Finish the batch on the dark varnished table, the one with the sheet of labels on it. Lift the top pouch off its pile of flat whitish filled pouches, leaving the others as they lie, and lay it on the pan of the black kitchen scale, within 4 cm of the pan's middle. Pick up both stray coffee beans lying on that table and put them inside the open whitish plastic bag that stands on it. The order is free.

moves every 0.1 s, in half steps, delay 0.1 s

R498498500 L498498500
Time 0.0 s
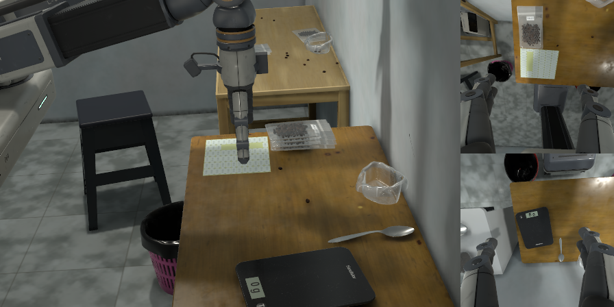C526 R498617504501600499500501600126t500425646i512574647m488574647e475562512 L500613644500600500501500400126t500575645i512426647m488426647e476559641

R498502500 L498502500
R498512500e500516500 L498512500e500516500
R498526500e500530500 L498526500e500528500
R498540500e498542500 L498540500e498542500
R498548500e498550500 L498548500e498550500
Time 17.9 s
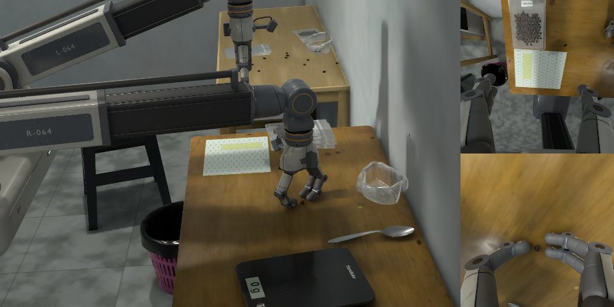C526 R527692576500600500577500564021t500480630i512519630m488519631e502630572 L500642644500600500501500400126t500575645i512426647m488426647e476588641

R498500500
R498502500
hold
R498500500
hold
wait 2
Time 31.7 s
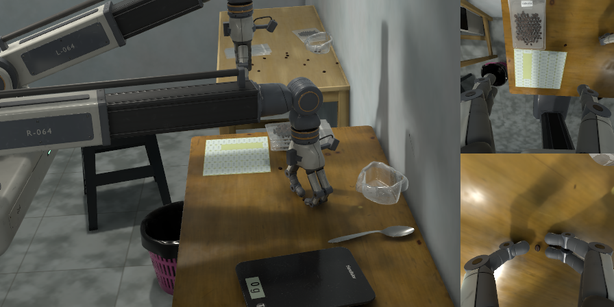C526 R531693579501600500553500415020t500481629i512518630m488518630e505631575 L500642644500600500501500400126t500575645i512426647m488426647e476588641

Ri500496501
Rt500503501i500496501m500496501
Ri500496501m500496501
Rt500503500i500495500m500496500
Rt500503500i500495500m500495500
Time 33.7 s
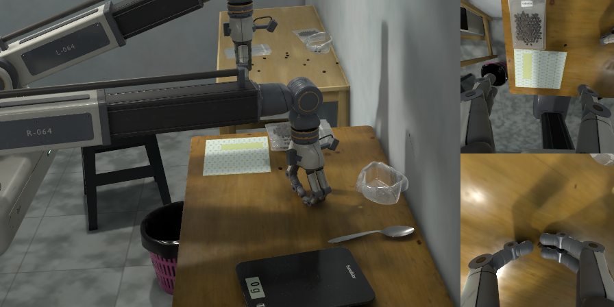C526 R531693580501600501553500415018t500481629i512517630m488517630e505630575 L500641644500600500501500400126t500575645i512426647m488426647e476588641

hold
hold
Ri500501500
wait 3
R498488498500504500500
R500480498500508498500
R500484498500516498500
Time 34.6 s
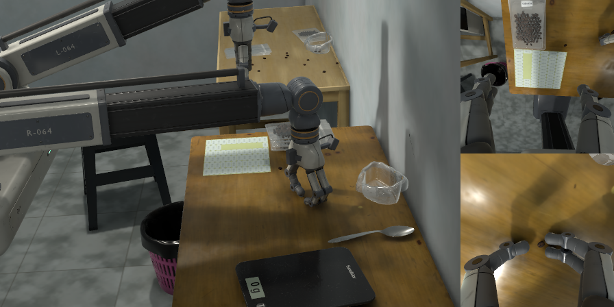C526 R531691579501600501551500414021t500480629i512519630m488518630e505629575 L500642644500600500501500400126t500575645i512426647m488426647e476588641

R500494498500524500500
R502498498502528500500
R502498496502530498500
R502498496500532498500
R502496496500532498500
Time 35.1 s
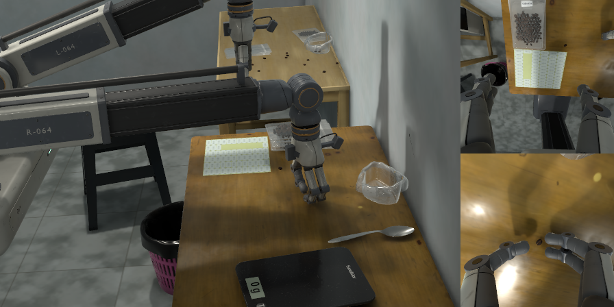C526 R531690579503600501529500404021t500480629i512519631m488518630e505629574 L500642644500600500501500400126t500575645i512426647m488426647e476588641

R502496498500532500500
R502496498502530500500
R502498498502528498500
R502498496500524498500
R500498498500518500500
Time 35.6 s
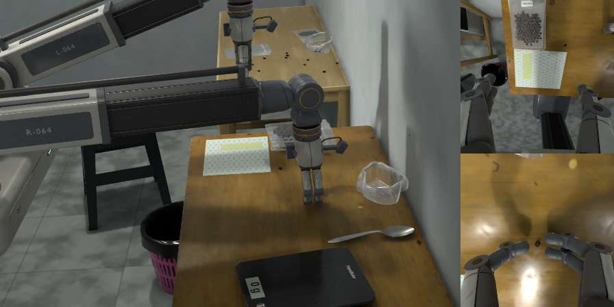C526 R532690578504600501501501400021t500480629i512519631m488518630e505629573 L500642644500600500501500400126t500575645i512426647m488426647e476588641

R500496498500514500500
hold
R498500500
R498508500
R498514500
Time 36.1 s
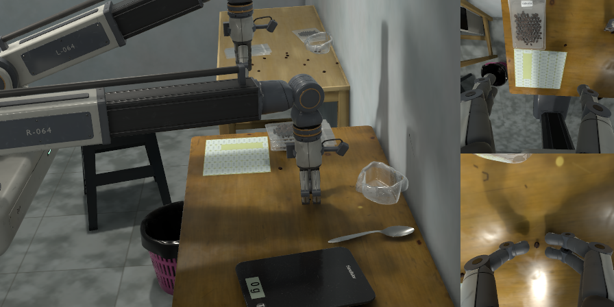C526 R533691578504600501493501400021t500480629i512519631m488518630e505629573 L500641644500600500501500400126t500575645i512426647m488426647e476588641

R498510500
hold
hold
Rm500500501
hold
Rm500501501
hold
Rm500501502
Ri500500501
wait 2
R498498502
R498494502
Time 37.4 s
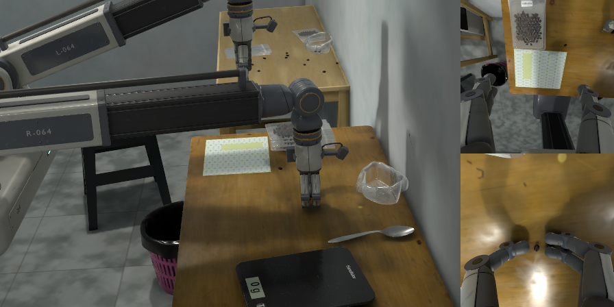C526 R533692578504600501493501400021t500480629i512519631m488518631e505630573 L500641644500600500501500400126t500575645i512426647m488426647e476588641

R498494502
Ri500500499m500501501
R498500500
R498502500m500500499
hold
R498502500
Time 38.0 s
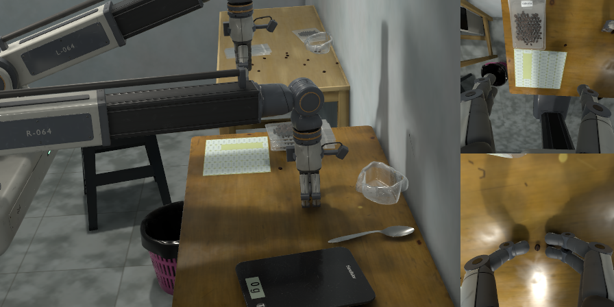C526 R533693578504600501493501400022t500480629i512519630m488519630e505630574 L500641644500600500501500400126t500575645i512426647m488426647e476588641

hold
Rm500500501
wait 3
Rt500505500i500495500m500496501
hold
Rm500496500
Rt500503500i500495500m500496500
Rt500503500i500495500m500496500
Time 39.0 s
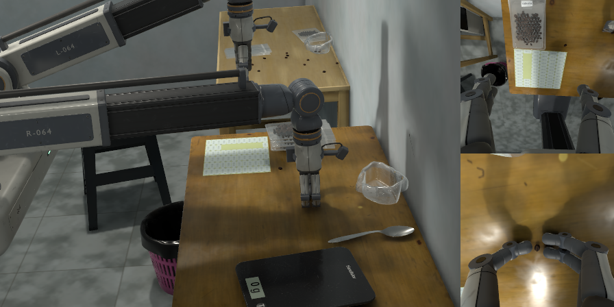C526 R533693578504600501493501400012t500485629i512513630m488514630e505631573 L500641644500600500501500400126t500575645i512426647m488426647e476588641

Rt500503500i500495500m500496501
Rt500503500i500495500m500496501
Rt500503500i500495500m500496501
Rt500504500i500495500m500496500
Rt500504500m500496500
